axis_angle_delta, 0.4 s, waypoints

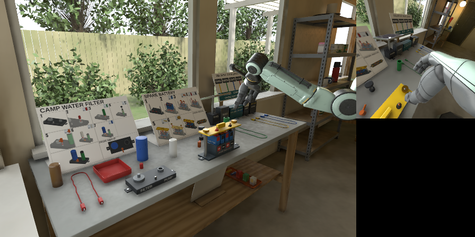R 713 -31 236, 38 -2 -92, 2 -100 3, 79, tips 20 7 149, 31 105 150, 8 105 150, -13 49 79. Base. Camera 304 1008 481, 59 -76 -28, -79 -61 -1

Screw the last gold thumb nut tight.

position: -3.8 0.3 1.5; rotation: -0.40 -0.65 0.64 23.0; gripper: 8.0; thumb: 0.0 0.0 0.0; index: 0.0 0.0 0.0; middle: 0.0 0.0 0.0; ring: 0.0 0.0 -0.1
base: 0.0 0.0 0.0
